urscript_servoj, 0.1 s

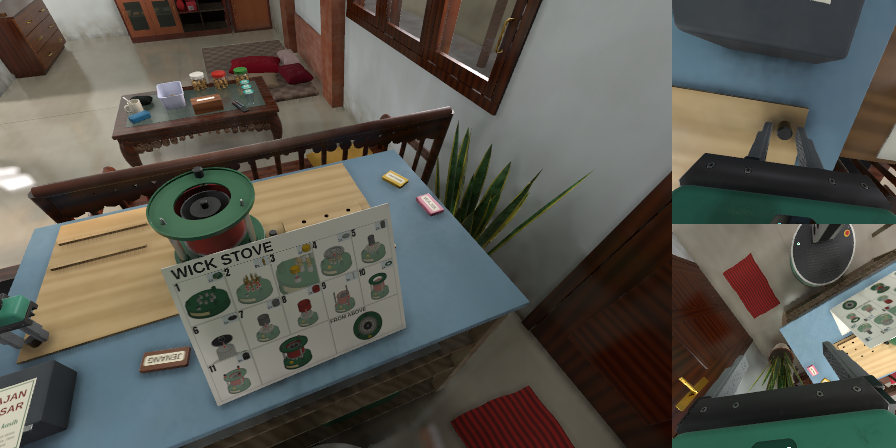R joints 164 71 -126 110 -57 115 -140, 390 -425 543, 0 0 -100, 0 100 0, 110. L joints 86 91 -118 93 88 -58 23, 398 657 31, 1 0 -100, -34 94 0, 35. Torso joints 687. Base. Head 0 47. Camera 133 1 678, 68 0 -73, 0 -100 0
servoj([2.8586, 1.2387, -2.1958, 1.9237, -0.9944, 2.0142, -2.4518]) # right
rq_move(0) # right
servoj([1.4944, 1.5878, -2.0518, 1.6266, 1.5320, -1.0053, 0.3982]) # left
rq_move(174) # left
set_torso([0.687])
set_base([0.000, 0.000, 0.0000])
set_head([-0.0001, 0.8186])

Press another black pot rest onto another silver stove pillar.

servoj([1.4936, 1.5872, -2.0514, 1.6324, 1.5186, -1.0067, 0.4195]) # left
rq_move(255) # left
set_base([0.000, 0.000, -0.0001])
set_head([-0.0016, 0.8177])
